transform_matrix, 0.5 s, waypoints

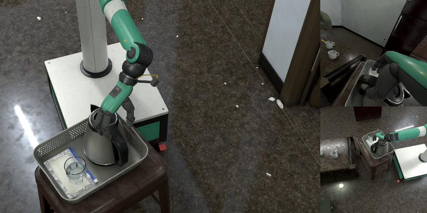R 572 -109 741, 25 -1 -97, 23 -97 7, 68, tips 21 14 153, 30 102 154, 6 102 154. Camera 1616 -412 2230, -57 25 -78, 37 93 3
matrix: 0.939 0.230 0.255 0.572 0.240 -0.971 -0.006 -0.109 0.246 0.067 -0.967 0.741; gripper: 0.068; thumb: 0.021 0.014 0.153; index: 0.030 0.102 0.154; middle: 0.006 0.102 0.154

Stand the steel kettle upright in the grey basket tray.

matrix: 0.940 0.230 0.252 0.559 0.240 -0.971 -0.006 -0.109 0.243 0.066 -0.968 0.800; thumb: 0.021 0.013 0.153; middle: 0.006 0.103 0.154
